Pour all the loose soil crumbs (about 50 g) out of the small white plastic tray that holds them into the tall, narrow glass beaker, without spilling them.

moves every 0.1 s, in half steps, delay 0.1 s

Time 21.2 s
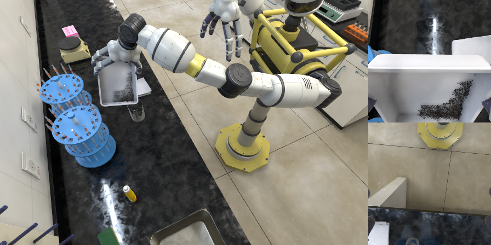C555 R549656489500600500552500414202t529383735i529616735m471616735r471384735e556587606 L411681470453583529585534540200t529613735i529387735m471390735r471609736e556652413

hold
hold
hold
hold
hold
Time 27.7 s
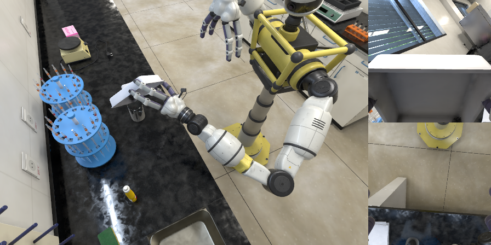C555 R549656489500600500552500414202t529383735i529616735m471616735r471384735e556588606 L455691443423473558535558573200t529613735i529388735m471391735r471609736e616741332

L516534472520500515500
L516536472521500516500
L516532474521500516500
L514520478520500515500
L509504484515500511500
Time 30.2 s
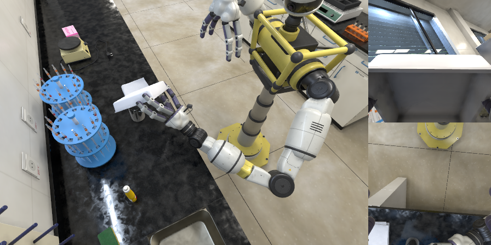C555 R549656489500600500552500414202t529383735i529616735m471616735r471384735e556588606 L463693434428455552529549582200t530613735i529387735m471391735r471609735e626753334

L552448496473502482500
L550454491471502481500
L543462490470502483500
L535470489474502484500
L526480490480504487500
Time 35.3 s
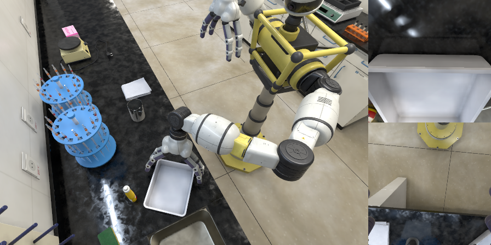C555 R549656489500600500552500414202t529383735i529616735m471616735r471384735e556587606 L490757351490591459598500478202t529641718i529359718m471360718r471640719e601671329

L500496500
L499486502
L500468504
L501446507
L501428507
L500416509
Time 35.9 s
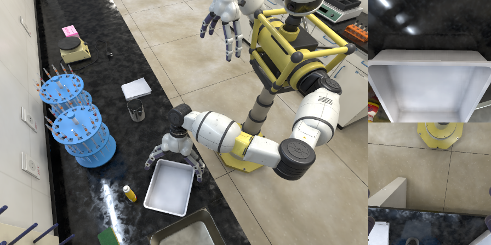C555 R549656489500600500552500414202t529383735i529616735m471616735r471384735e555587606 L490749352490591459597501478202t529641718i529359718m471360718r471640719e602666329

L500410509
L500408509
L500412509499500497500
L502420510
L501438507
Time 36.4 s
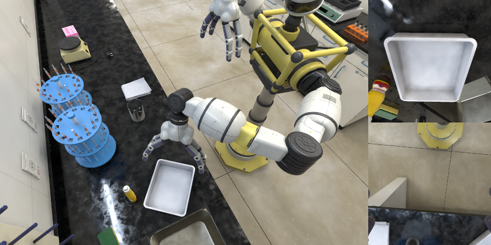C555 R549656489500600500552500414202t529383735i529616735m471616735r471384735e555587606 L491728354490591460597501477202t529641718i529359718m471360718r471640719e602659331

L500458504
L499478502
hold
hold
hold
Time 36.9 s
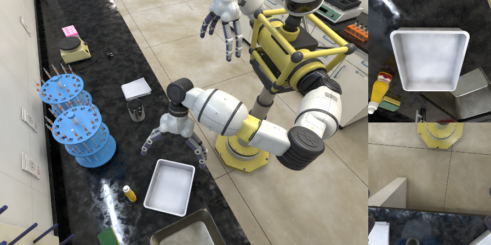C555 R549656489500600500552500414202t529383735i529616735m471616735r471384735e556587606 L491718355491591459597500477202t529641718i529359718m471360718r471640719e601654333

hold
hold
hold
hold
hold
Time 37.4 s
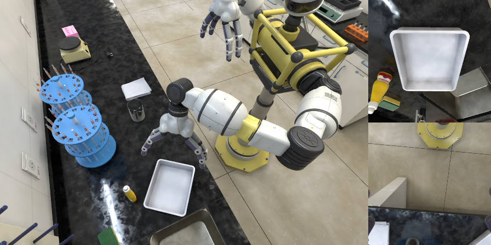C555 R549656489500600500552500414202t529383735i529616735m471616735r471384735e556587606 L491719355491591459597500477202t529641718i529359718m471360718r471640719e601654333

hold
hold
hold
hold
hold
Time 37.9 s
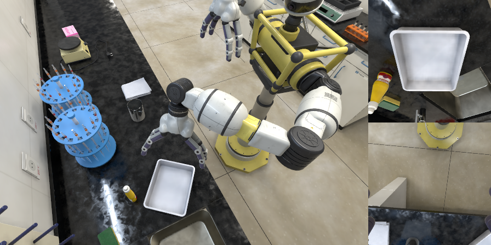C555 R549656489500600500552500414202t529383735i529616735m471616735r471384735e556587606 L491719355491591459597500477202t529641718i529359718m471360718r471640719e601654333

done
